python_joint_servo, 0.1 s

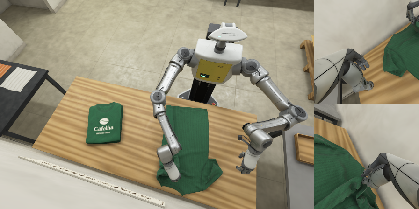R joints 80 32 -70 54 90 -46 -6, 871 -92 100, 6 6 -100, 74 66 9, 0, tips 17 43 134, 26 55 136, 3 51 134, -11 50 131. L joints 66 60 -49 107 61 -86 58, 702 257 203, -9 0 -100, -100 -2 9, 45, tips 14 -20 134, 25 -81 135, 6 -82 135, -12 -82 131. Torso joints 642. Base. Camera 939 -128 1220, -42 -18 -89, -28 96 -6
right.servo_j([1.400, 0.552, -1.228, 0.948, 1.568, -0.795, -0.101])
right.gripper.move(0.000)
right.move_thumb(0.017, 0.043, 0.134)
right.move_index(0.026, 0.055, 0.136)
right.move_middle(0.003, 0.051, 0.134)
right.move_ring(-0.011, 0.050, 0.131)
left.servo_j([1.146, 1.039, -0.855, 1.873, 1.066, -1.503, 1.009])
left.gripper.move(0.045)
left.move_thumb(0.014, -0.020, 0.134)
left.move_index(0.025, -0.081, 0.135)
left.move_middle(0.006, -0.082, 0.135)
left.move_ring(-0.012, -0.082, 0.131)
torso.move(0.642)
base.move(0.000, 0.000, 0.000)

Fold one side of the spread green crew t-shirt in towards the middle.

right.servo_j([1.406, 0.595, -1.212, 0.968, 1.577, -0.823, -0.109])
right.move_thumb(0.023, 0.085, 0.111)
right.move_index(0.018, 0.029, 0.123)
right.move_middle(0.006, 0.042, 0.128)
right.move_ring(-0.011, 0.051, 0.131)
left.move_thumb(0.013, -0.020, 0.134)
left.move_middle(0.007, -0.082, 0.135)
